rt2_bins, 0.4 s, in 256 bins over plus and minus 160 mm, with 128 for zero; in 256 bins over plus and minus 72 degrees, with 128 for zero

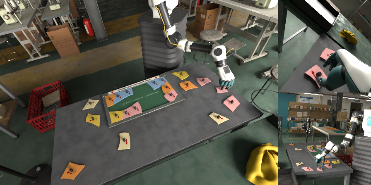R 534 -340 44, 0 0 -100, 77 -64 0, 19, tips 15 23 124, 15 71 125, 6 44 74, -9 41 66, -21 39 60. Base. Camera 465 -1136 737, -42 55 -72, 86 49 -13

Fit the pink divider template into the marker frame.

0 127 127 128 128 128 128 204 128 128 128 128 128 128 128 128 128 128 128 128 128 128 128 128 128 128
